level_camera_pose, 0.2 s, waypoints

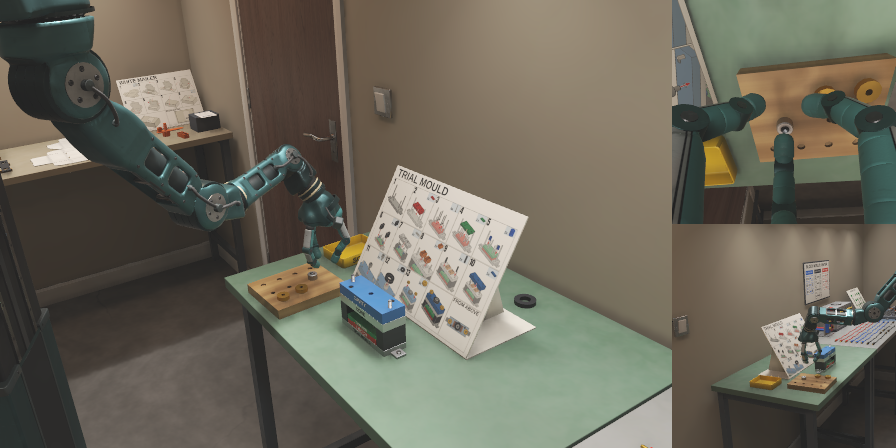R -75 639 1298, -2 100 1, -100 -2 5, 35, tips 0 -26 153, 22 13 152, -22 13 152. Base. Camera 746, -3 39 92, 100 7 0
R481660574498600501400498505035t500500500i500500500m500500500 B500500500

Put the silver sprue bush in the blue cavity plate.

R477663582499600500400499491036m500501500
